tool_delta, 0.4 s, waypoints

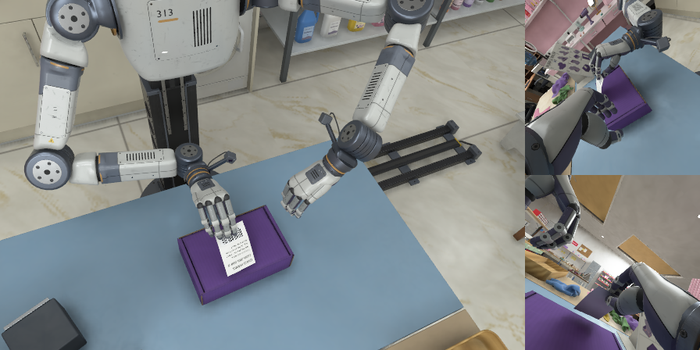R 3 871 451, 39 50 -77, 23 -86 -45, 0, tips 15 41 124, 22 51 126, 4 53 125, -12 48 121, -28 49 110. L 165 856 536, -1 100 1, 90 0 45, 32, tips 14 -24 125, 21 -70 126, 4 -71 126, -12 -71 121, -28 -73 109. Base. Camera 1856, 7 81 57, 100 -9 0

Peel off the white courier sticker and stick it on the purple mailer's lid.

R499473502495500500500t501509497i498493497m500498499r500500500l500501500 L485397518499499500501t500500500m500500500l500500500 B500500500
